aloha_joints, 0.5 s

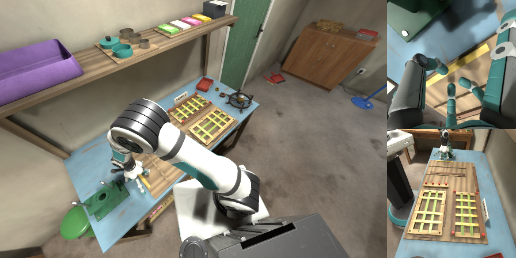R joints -56 44 108 1 28 116, 341 417 46, 0 0 -100, 49 -87 0, 31, tips 0 -24 133, 113 -36 129, 14 18 132, -14 19 132, -113 -37 129. Torso joints 785. Base. Camera 11 170 880, 56 -16 -81, -27 -96 0
[-0.975, 0.773, 1.876, 0.009, 0.488, 2.021, 0.19, 0.000, -0.024, 0.133, 0.113, -0.036, 0.129, 0.014, 0.018, 0.132, -0.014, 0.019, 0.132, -0.113, -0.037, 0.129, 0.785, 0.000, 0.000, 0.000]

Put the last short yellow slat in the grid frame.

[-0.973, 0.833, 1.858, 0.011, 0.445, 2.017, 0.19, 0.000, -0.024, 0.133, 0.113, -0.036, 0.130, 0.014, 0.018, 0.132, -0.014, 0.019, 0.133, -0.112, -0.037, 0.130, 0.785, 0.000, 0.000, 0.000]
